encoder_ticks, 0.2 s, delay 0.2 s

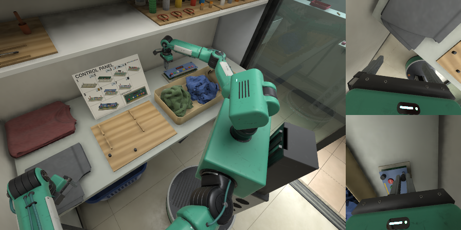R joints 86 63 -83 65 -93 93 -56, 640 -612 939, 0 0 -100, 84 -54 0, 15. L joints 117 64 -113 95 101 -90 29, 584 443 1021, 1 0 -100, 0 -100 0, 110. Torso joints 583. Base. Camera 180 417 1752, 20 -59 -78, -91 -40 6
3031,2770,1104,2784,989,3101,1409,15,3377,2779,767,3129,3199,1021,2373,110,583,0,0,2048

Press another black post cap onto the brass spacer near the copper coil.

3012,2770,1102,2784,989,3080,1408,0,3377,2779,767,3129,3199,1021,2373,110,583,0,0,2048
